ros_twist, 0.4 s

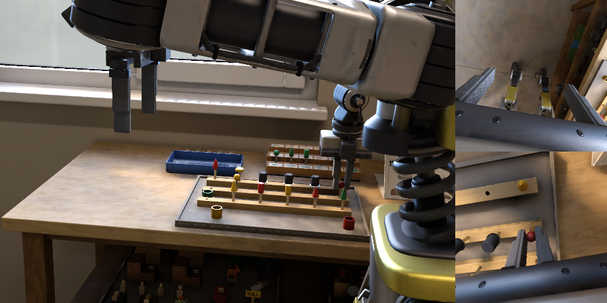R 80 -459 61, 1 -10 -100, -99 -12 0, 14. L 398 64 314, 0 0 -100, 0 -100 0, 110. Base. Camera 148 847 502, 14 -95 -28, -99 -16 4

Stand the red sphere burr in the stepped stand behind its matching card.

right_twist: {linear: {x: 0.006, y: -0.005, z: 0.090}, angular: {x: 0.00, y: 0.00, z: 0.00}}
right_gripper: {position: 0.008}
left_twist: {linear: {x: 0.000, y: 0.000, z: 0.000}, angular: {x: 0.00, y: 0.00, z: 0.00}}
left_gripper: {position: 0.110}
cmd_vel: {linear: {x: 0.000, y: 0.000}, angular: {z: 0.000}}
